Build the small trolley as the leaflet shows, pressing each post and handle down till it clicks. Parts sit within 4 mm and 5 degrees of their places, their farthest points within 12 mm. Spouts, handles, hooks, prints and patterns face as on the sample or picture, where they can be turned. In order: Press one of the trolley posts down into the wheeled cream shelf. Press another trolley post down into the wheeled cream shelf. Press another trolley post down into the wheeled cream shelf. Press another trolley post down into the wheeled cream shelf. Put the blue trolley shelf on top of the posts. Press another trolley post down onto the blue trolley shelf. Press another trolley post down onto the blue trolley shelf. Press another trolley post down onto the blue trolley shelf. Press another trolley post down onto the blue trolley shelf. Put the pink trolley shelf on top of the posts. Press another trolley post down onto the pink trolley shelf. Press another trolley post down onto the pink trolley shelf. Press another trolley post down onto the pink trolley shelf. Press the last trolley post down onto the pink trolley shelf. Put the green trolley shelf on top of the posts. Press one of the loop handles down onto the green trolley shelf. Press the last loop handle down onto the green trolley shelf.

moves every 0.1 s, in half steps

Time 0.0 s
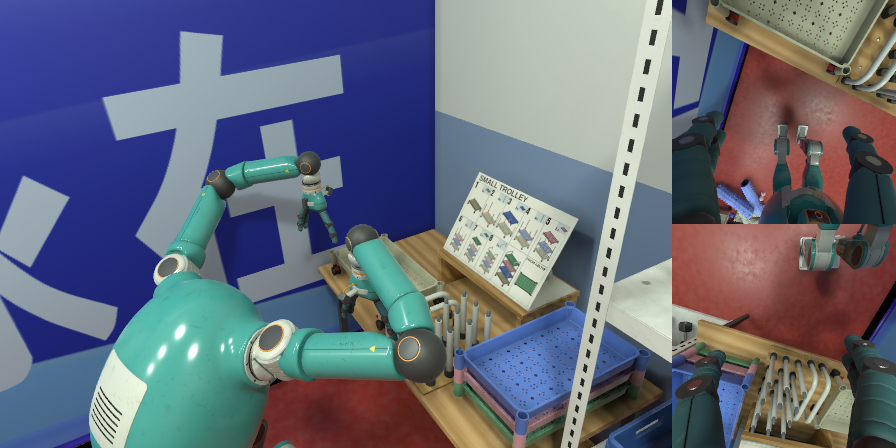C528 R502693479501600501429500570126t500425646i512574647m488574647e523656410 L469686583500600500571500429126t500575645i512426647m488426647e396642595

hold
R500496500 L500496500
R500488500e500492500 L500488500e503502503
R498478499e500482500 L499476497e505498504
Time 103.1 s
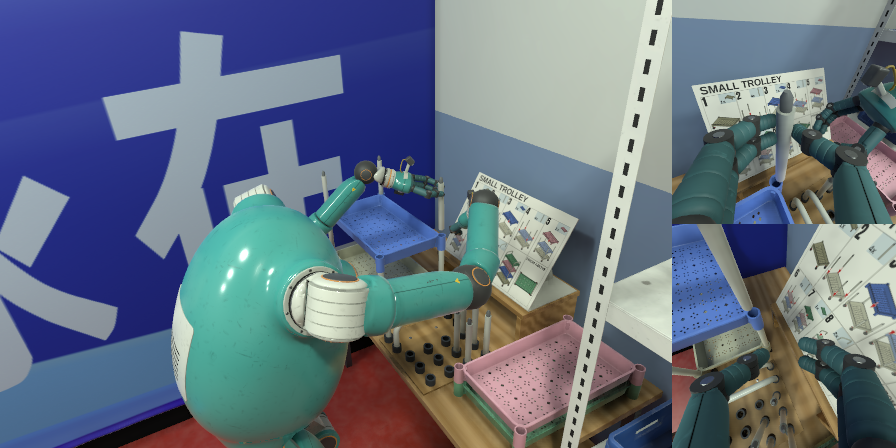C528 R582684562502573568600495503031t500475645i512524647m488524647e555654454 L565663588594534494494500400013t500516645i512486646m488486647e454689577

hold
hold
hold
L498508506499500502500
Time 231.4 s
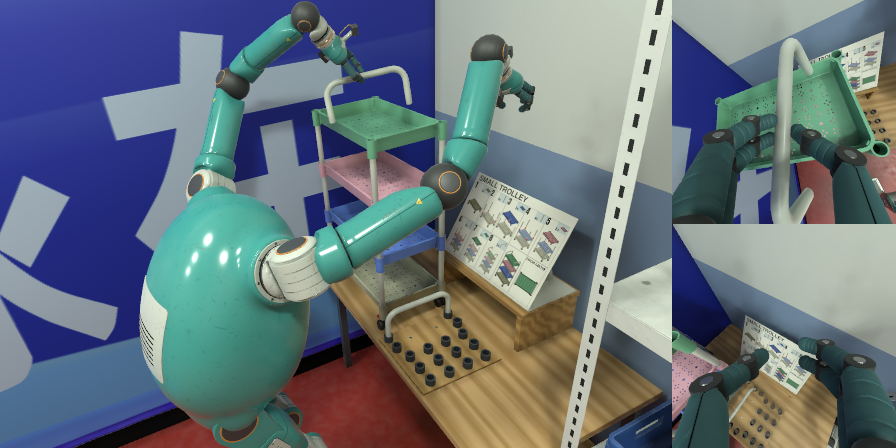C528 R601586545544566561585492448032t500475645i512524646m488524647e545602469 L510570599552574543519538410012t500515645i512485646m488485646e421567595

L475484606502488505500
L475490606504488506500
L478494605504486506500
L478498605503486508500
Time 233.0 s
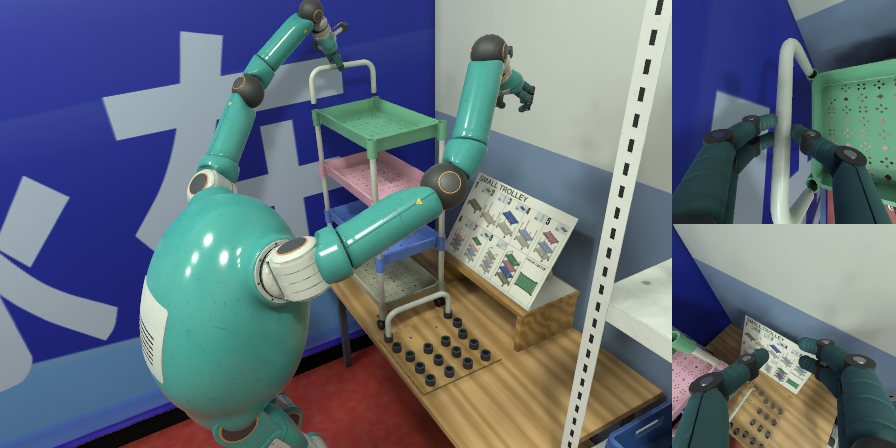C528 R601586545544565561585492448032t500475645i512524646m488524647e545602469 L496574664526577558536548420012t500515645i512485646m488485646e430574598

hold
hold
L503510499502502501500
L505522498504502500500
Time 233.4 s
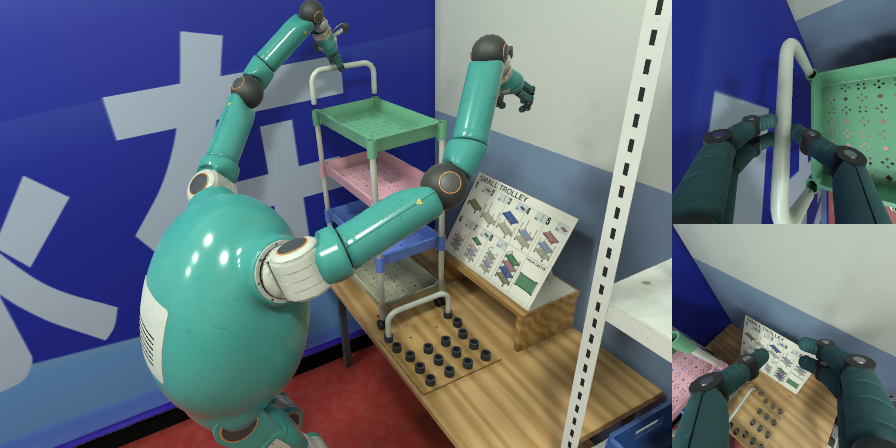C528 R601586545544565561585492448032t500475645i512524646m488524647e545602469 L497576664527577559535549420012t500515645i512485646m488485646e429575599

L503526499
L500522500
L499522497
L497524497501502498500e471506514
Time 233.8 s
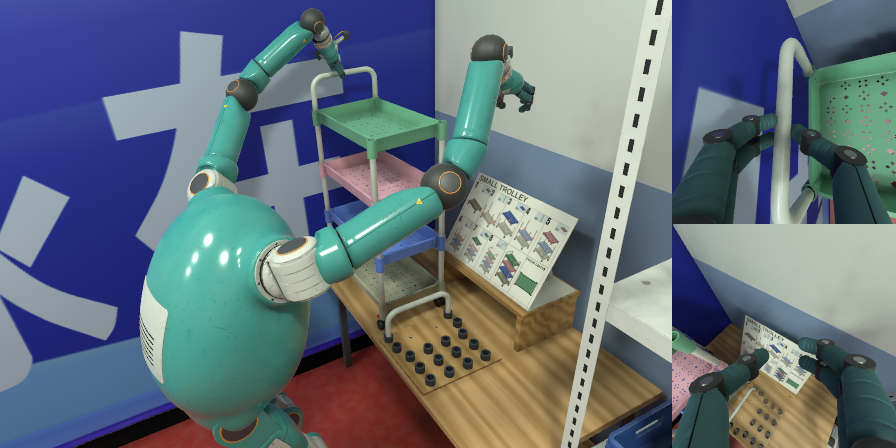C528 R601586545544566561585492448032t500475645i512524646m488524647e545602469 L497581663527576559535550421012t500515645i512485646m488485646e424577603

L496524499501502496500
L494522500500500494500
L496518499
hold
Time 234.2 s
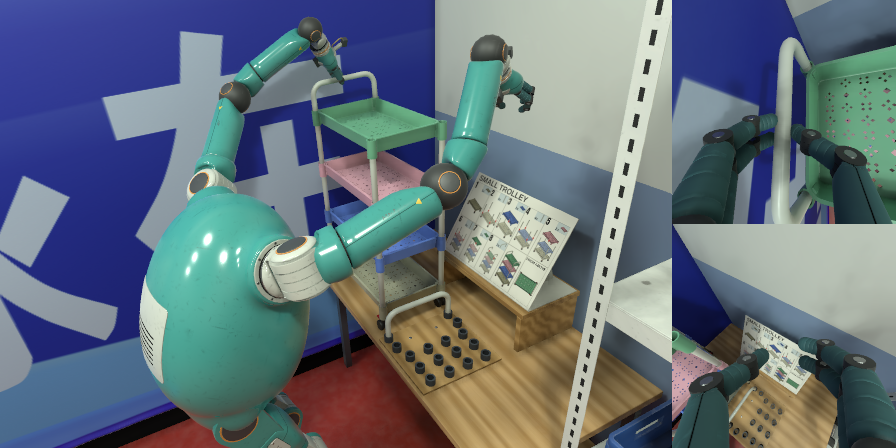C528 R601586546544566561585492448032t500475645i512524646m488524647e545602469 L496585663530574560536549421012t500515645i512485646m488485646e418579605

hold
hold
hold
hold
L500510504499500502500t500480490i500515493m500516493
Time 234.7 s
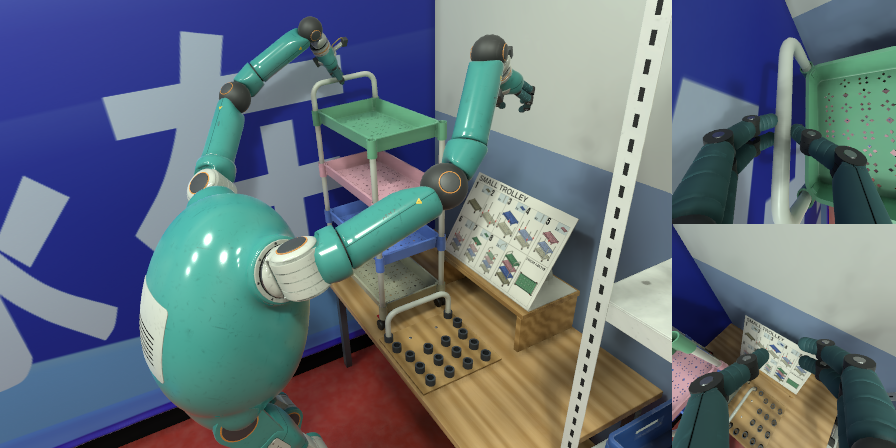C528 R601586545544566561585492448032t500475645i512524646m488524647e545602469 L496585663530575560536549421012t500515645i512486646m488485646e418579605

L503520508t500468480i500525487m500527487
L504526512499498504500t500463475i500530484m500531483
L502534516498498506500i500530484m500532483
L503542520t500466477
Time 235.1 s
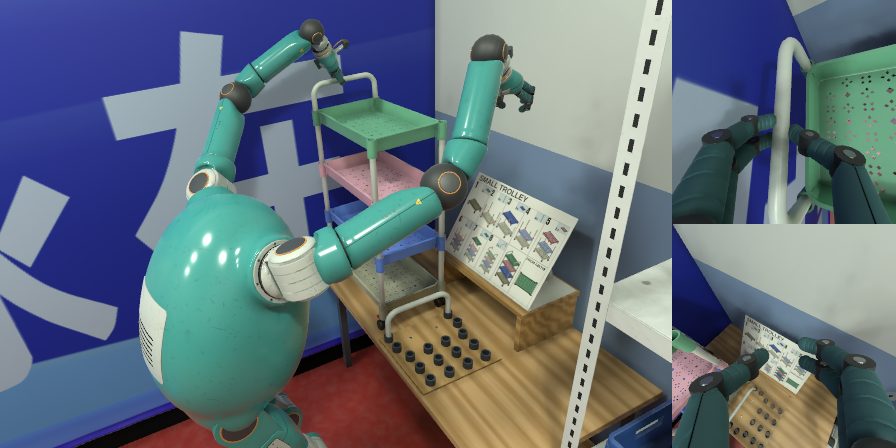C528 R601585545544565562585492448032t500475645i512524646m488524647e545602468 L497586664529574560536550421009t500511643i512484645m488485646e419580606

L503548525495498507500t500466476m500532483
L503548525t500467477
hold
hold
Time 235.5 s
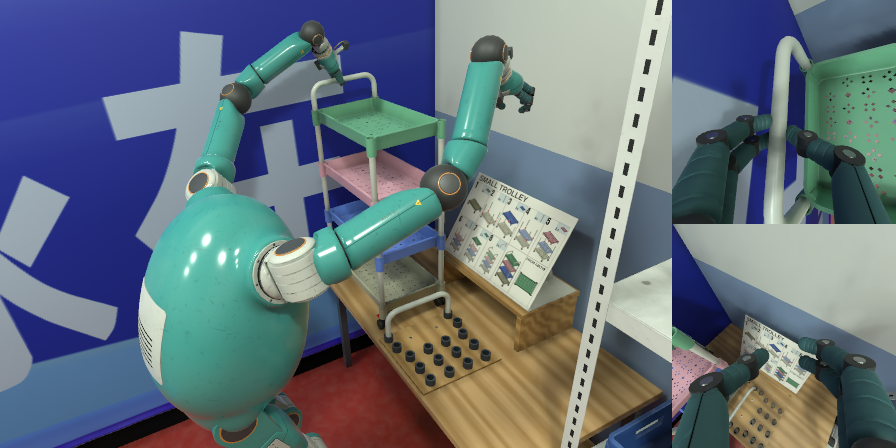C528 R601586544544565562585492448032t500475645i512524646m488524647e545602469 L497587665529574561537550422008t500508641i512481644m488485646e419580606

hold
L499522502497500503500t500477486i500526491m500525488
L497504490497502501500t500492496i500510498m500509497
L496502494497502501500t500501500i500500501m500499500
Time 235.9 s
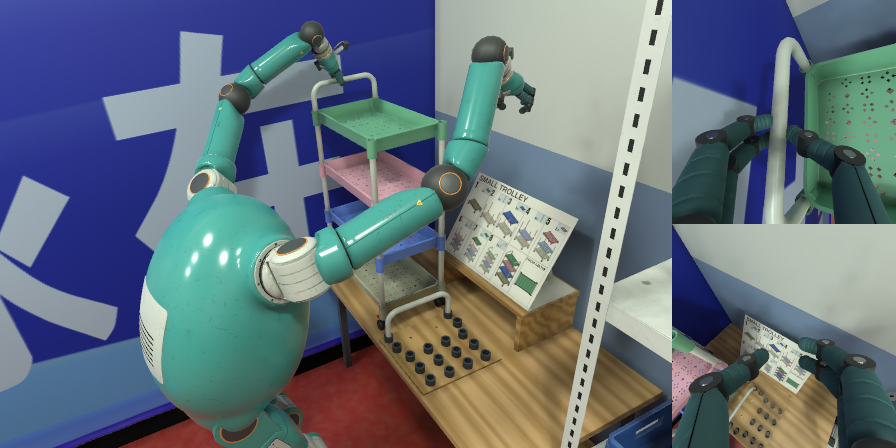C528 R602586545544566561585492448032t500475645i512524646m488524647e545603469 L497587663530574561536550422010t500510642i512481644m488484647e418580606

Lt500501500i500498501m500498500
L496504499497500501500t500502499i500497500m500498499
Lt500503500i500497500m500497500
Lt500510502i500493500m500492499
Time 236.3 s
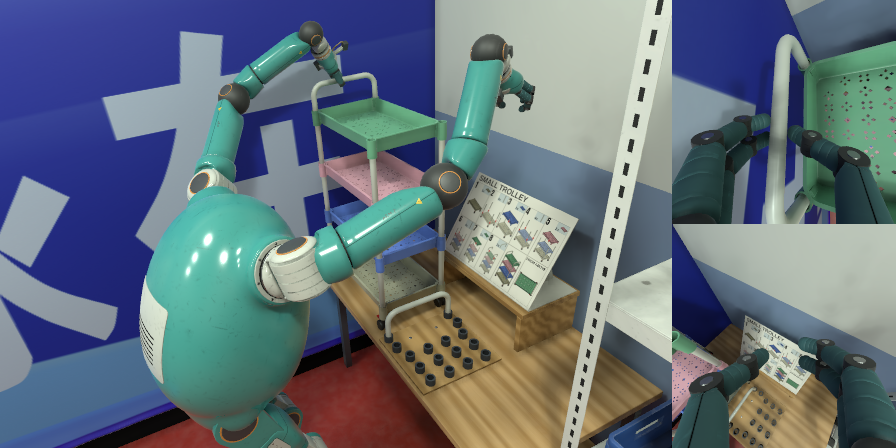C528 R601585545544565561585492448032t500475645i512524646m488524647e545602469 L496587663529574560536550421017t500513641i512477645m488480647e417580606

Lt500512503i500493501m500494500
Lt500510503i500497501
Li500502501
Lt500503501i500503501
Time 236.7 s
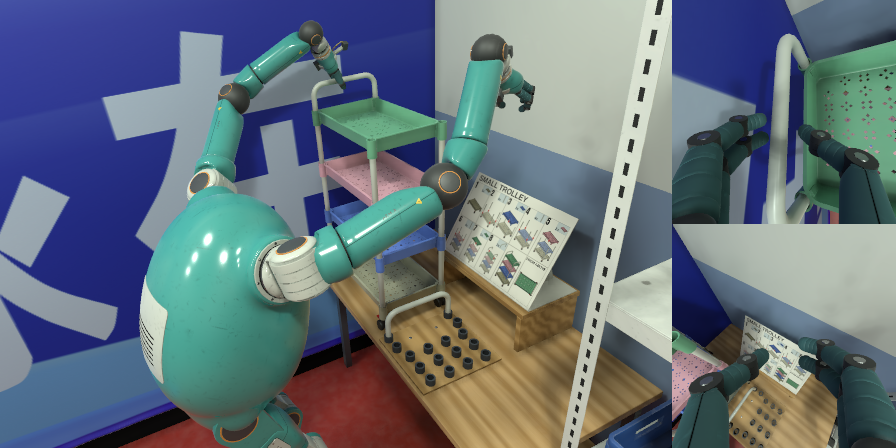C528 R601585545544565561585492448032t500475645i512524646m488524647e545602469 L496587663529574560536550421033t500525645i512474646m488475647e417580606

hold
hold
L500504500
hold
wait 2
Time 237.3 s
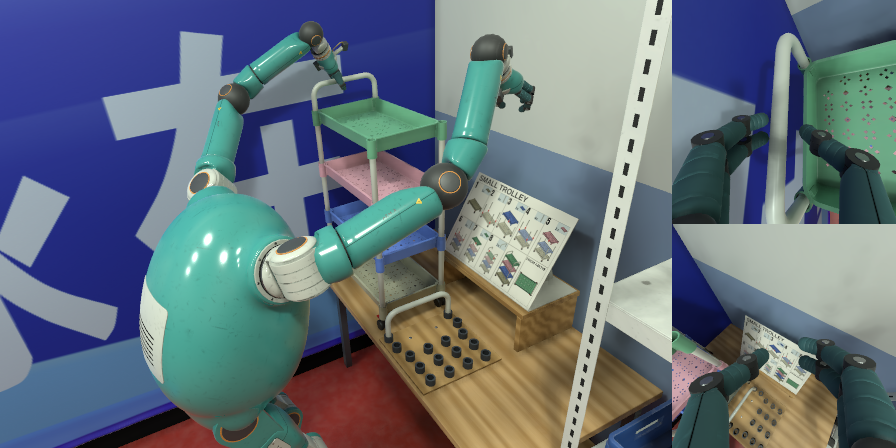C528 R601586545544565561585492448032t500475645i512524646m488524647e545602469 L496587663529574560536550421033t500526645i512475647m488475647e417580607

L493482484
L484462464498502499500
L480452436497506497500
L480458415495512496500
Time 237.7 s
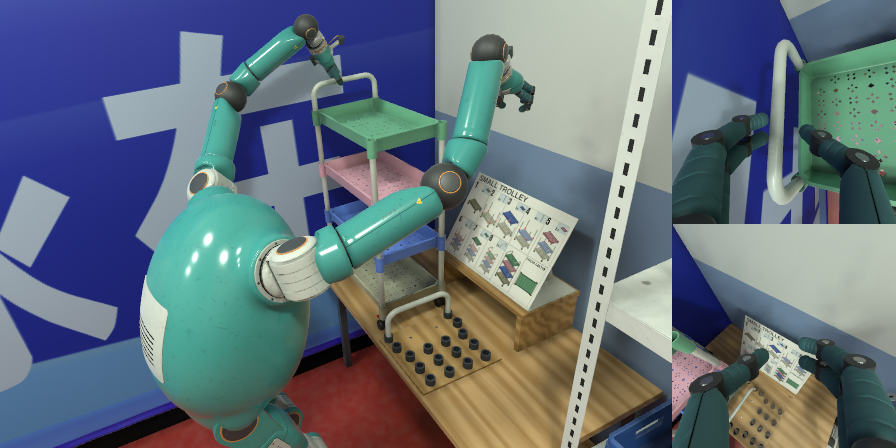C528 R601586545544565561585492448032t500475645i512524646m488524647e545602469 L493581656531575559535548420033t500526645i512475647m488475647e414578605

L484472397493518495500
L489486392493520495500e458492497
L494498390491520494500
L494504388491518496500
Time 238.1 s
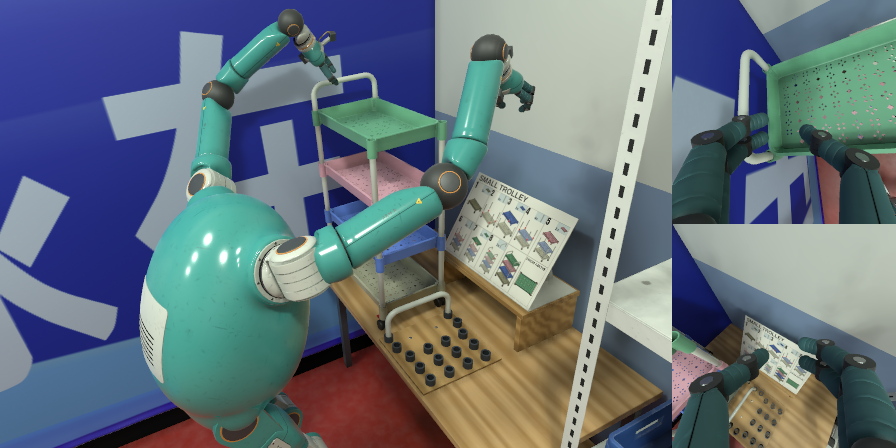C528 R601585545544565561585492448032t500475645i512524646m488524647e545602469 L491577633542575550526543414033t500526645i512475647m488475647e406576605

L496514389492516499500
L500522390491512501500
L503530394492510503500
L504538396492506503500e506488491
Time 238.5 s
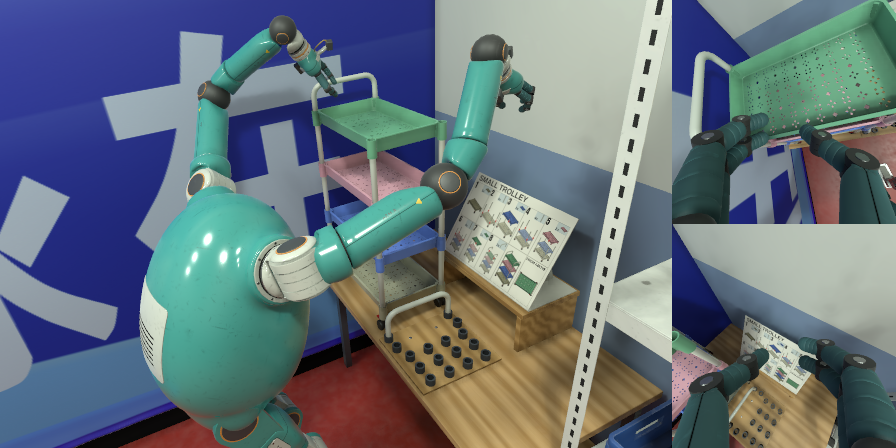C528 R601586545544566561585492448032t500475645i512524646m488524647e545602469 L491581609547578542517539409033t500526645i512475647m488475647e404576604

L507550400493502506500e513486488
L511560406494500509500e525484486
L514568411494496510500
L515568413494494510500
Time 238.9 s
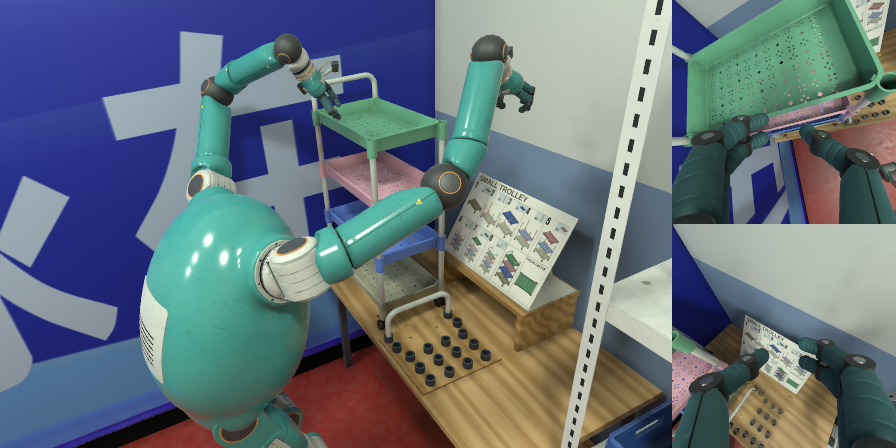C528 R601586545544565561585492448032t500475645i512524646m488524647e545602469 L493593588542582539516536408033t500526645i512475647m488475647e408573602

L517574419496492511500
L518578421497490514500
L520584426499488514500
L520588433498486516500e576486465
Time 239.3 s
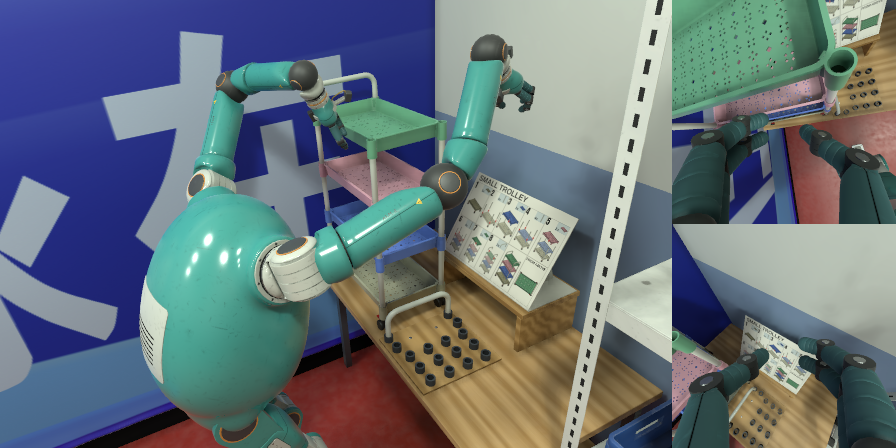C528 R601586545544566561585492448032t500475645i512524646m488524647e545602469 L496610571532586540519536409033t500526645i512475647m488475647e422569597

L520590437498484516500e580490460
L522590440499484514500e585498458
L525594443499484514500e590510458
L526596446499484513500e590520458
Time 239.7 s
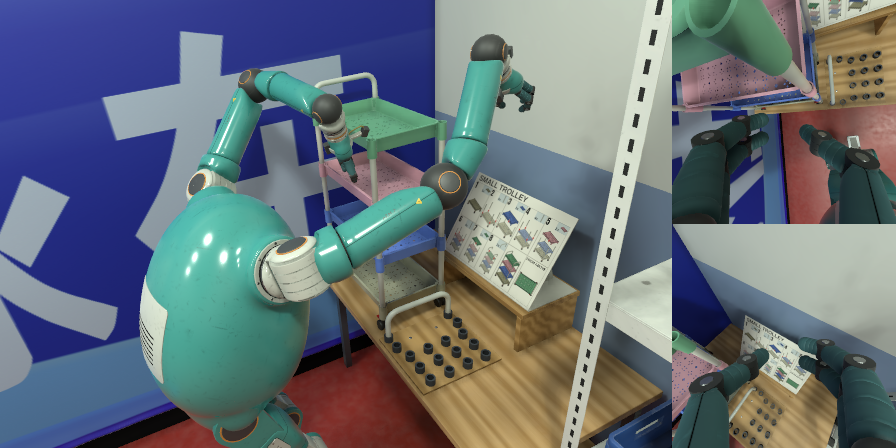C528 R601586545544565561585492448032t500475645i512524646m488524647e545602469 L500630557516589543525538411033t500526645i512475647m488475647e440569587

L526598450499484513500e588528455
L527598453500486511500e585534452
L529600458501488509500e581540452
L531602460502490507500
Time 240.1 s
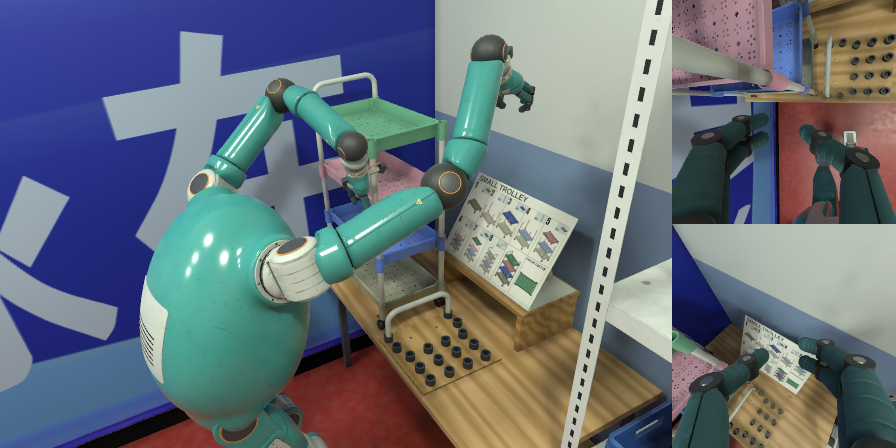C528 R601586545544566561585492448032t500475645i512524646m488524647e545602469 L506651547504590544532541414033t500526645i512475647m488475647e459576577

L533602466502492505500
L533606472503494503500
L535606477504496501500
L535604482503496497500
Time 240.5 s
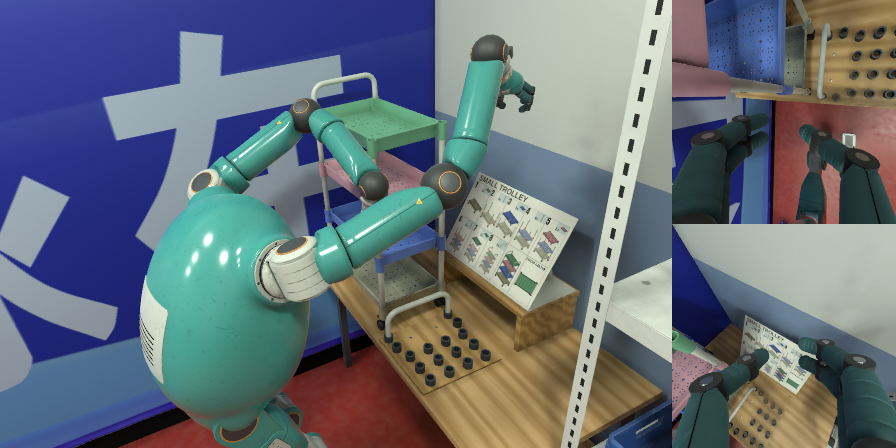C528 R601586545544566561585492448032t500475645i512524646m488524647e545602469 L512674540498589546535544417033t500526645i512475647m488475647e473590568

L537606487504498495500
L539606494505502493500e539566462
L540606501506504491500
L540602507507506488500
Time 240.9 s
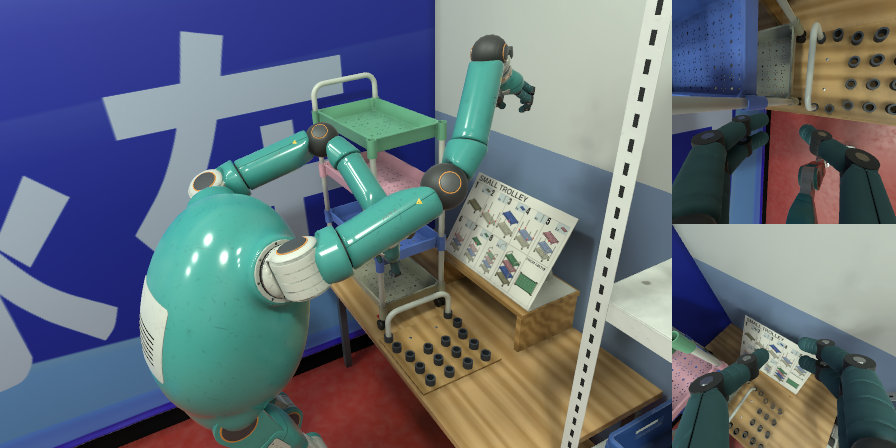C528 R601586545544566561585492448032t500475645i512524646m488524647e545602469 L521697539501587550536546419033t500526645i512475647m488475647e482605560

L540604513508508486500
L542602519508510484500
L544600524507512481500
L542598529508514480500
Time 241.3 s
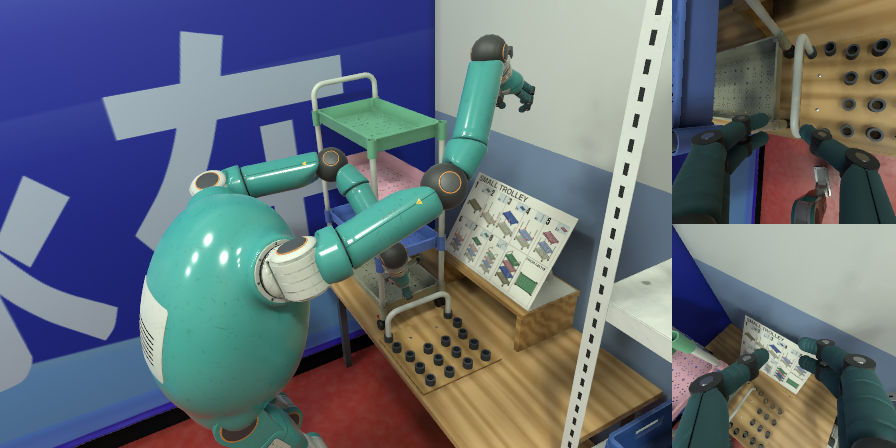C528 R601586545544566561585492448032t500475645i512524646m488524647e545602469 L530719542514583554536547419033t500526645i512475647m488475647e486621555

L538590534507512481500
L534578535506510485500
L524556531504506491500
L515536523502504494500
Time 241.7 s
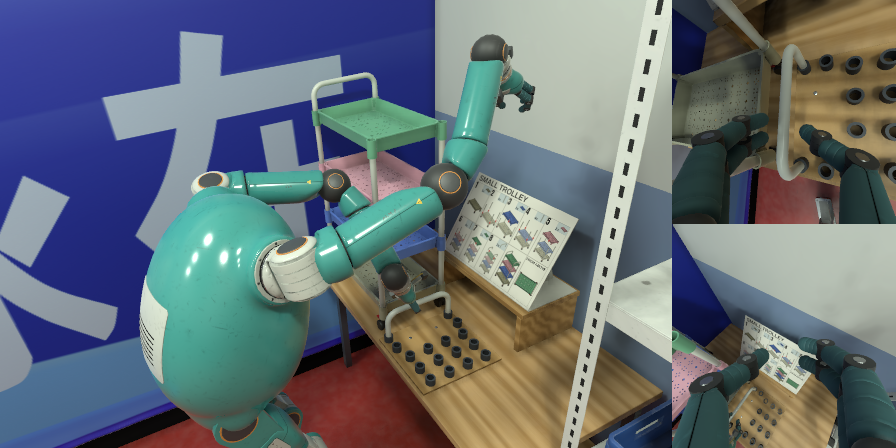C528 R601586545544566561585492448032t500475645i512524646m488524647e545602469 L537735549526578557536547419033t500526645i512475647m488475647e486635553

L508516514
hold
L500500500
hold
L500500500
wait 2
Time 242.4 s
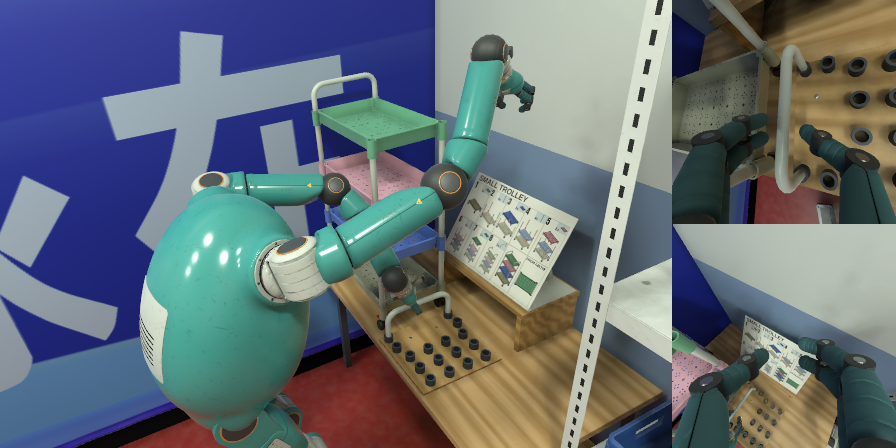C528 R601586545544566561585492448032t500475645i512524646m488524647e545602469 L538738551528578557535547419033t500526645i512475647m488475647e486636554

hold
hold
L500498500
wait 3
L503510508
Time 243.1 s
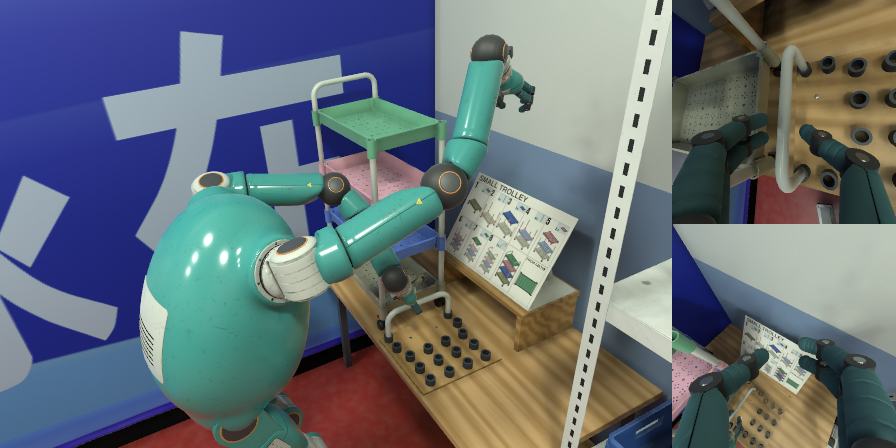C528 R601586545544566561585492448032t500475645i512524646m488524647e545602469 L538737551528578557535547419033t500526645i512475647m488475647e486636554

L508522514
L508528518
L510528519
L510524519497500501500
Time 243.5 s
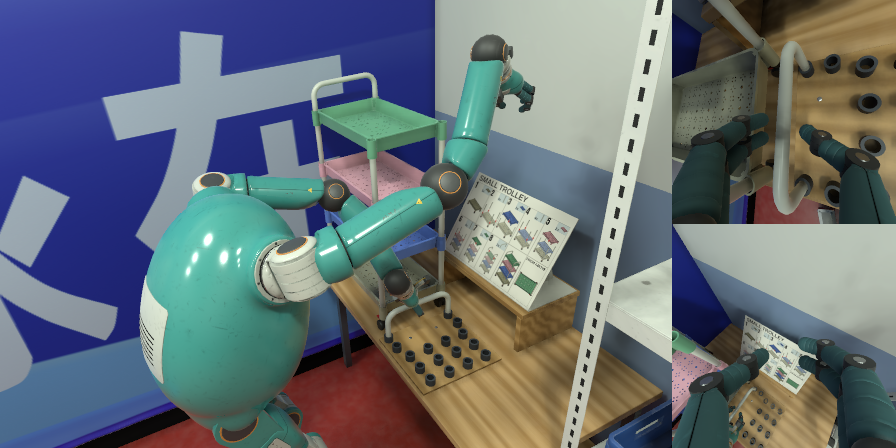C528 R601586545544566561585492448032t500475645i512524646m488524647e545602469 L540743555527578557535547419033t500526645i512475647m488475647e485641554

L507520516
L503512510
hold
hold
Lt500497500i500504500m500504500
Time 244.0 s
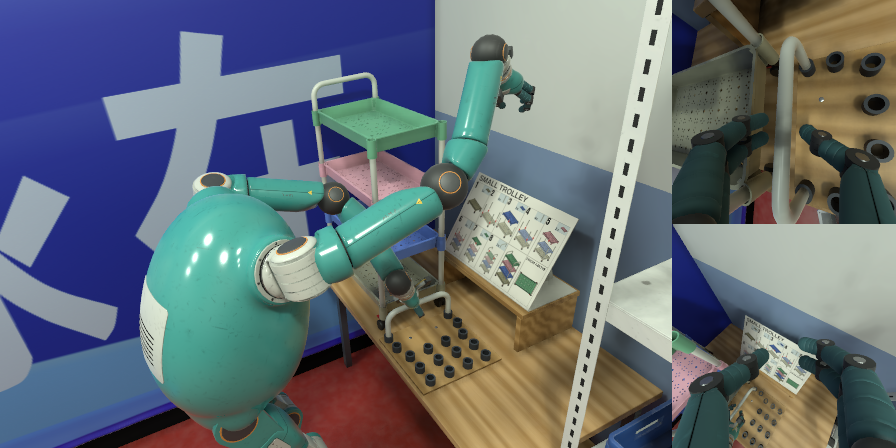C528 R601586545544565561585492448032t500475645i512524646m488524647e545602469 L540745557527578556535546418033t500526645i512475647m488475647e485644555

L502500501t500489500i500512500m500512500
Lm500511500
Lt500498499i500503499m500503499
Lt500498501i500503500m500503500
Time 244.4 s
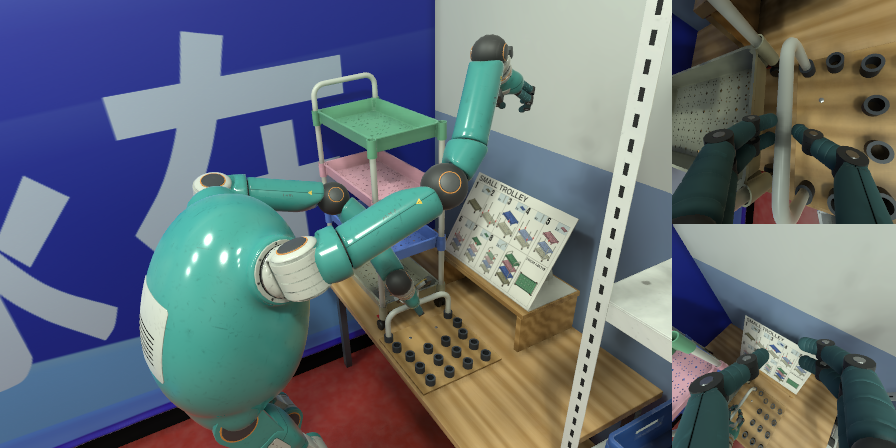C528 R601586545544566561585492448032t500475645i512524646m488524647e545602469 L541745557527578556535546418017t500518645i512485646m488484647e485644555

Lt500497499i500503499m500504499
Lt500492498i500507498m500507498
Lt500489495i500509496m500510496
Li500508497
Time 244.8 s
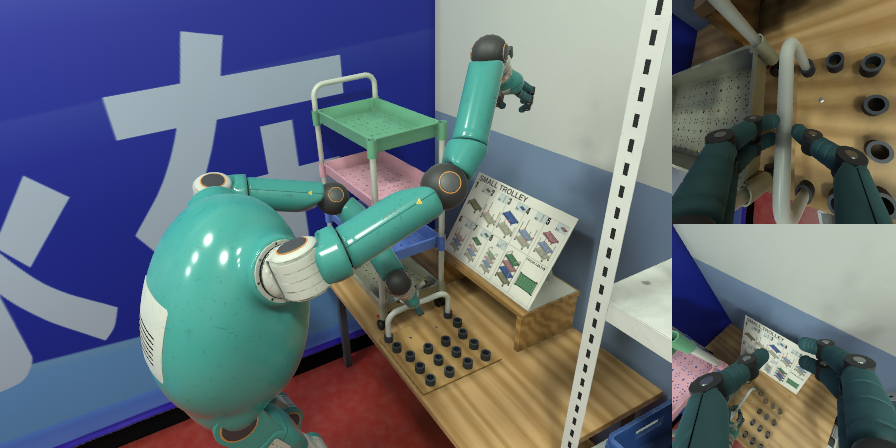C528 R601586545544566561585492448032t500475645i512524646m488524647e545602469 L541745557527578556535546418012t500516645i512488645m488486646e485644555

Lt500489496
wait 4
L500480500
L500460500
L501436496502498501500
